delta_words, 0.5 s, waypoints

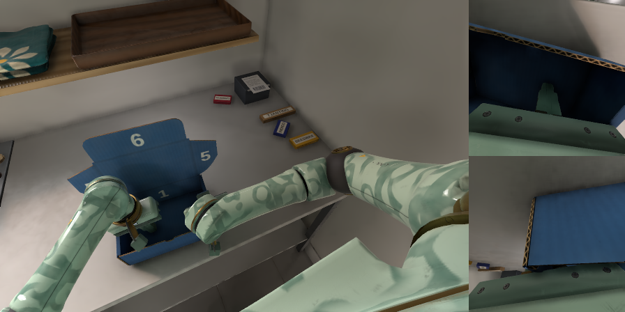R -72 593 299, -11 82 56, -92 13 -36, 16. L -228 607 238, 12 99 11, -93 15 -35, 0. Base. Camera 622, 0 78 63, 100 0 0

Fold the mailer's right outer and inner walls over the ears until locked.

R right 2 down 14 away 3 tipaway 1 cw 1 tipright 1 open 15 L left 2 down 10 near 1 tipaway 0 open 1 B500500500
